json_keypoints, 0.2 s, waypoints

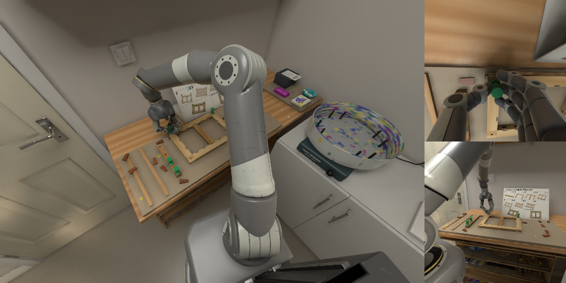R 632 133 74, 3 -11 -99, 28 -95 12, 10, tips 0 -16 175, 30 10 177, 0 18 179, -30 10 176. Camera 11 130 691, 59 -22 -78, -35 -94 0
{"arm": {"points": [628.0, 146.6, 193.2, 628.0, 147.7, 72.3, 636.3, 119.1, 75.7], "thumb": [0.0, -15.6, 175.3], "index": [30.3, 10.4, 176.5], "middle": [0.0, 17.7, 179.5], "ring": [-30.3, 10.2, 176.4]}}

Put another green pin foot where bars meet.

{"arm": {"points": [629.1, 144.4, 185.6, 629.8, 142.6, 65.2, 635.4, 123.5, 67.1], "thumb": [0.0, -8.8, 172.7], "index": [30.3, 11.1, 176.8], "middle": [0.0, 3.7, 173.5], "ring": [-30.3, 10.7, 176.4]}}
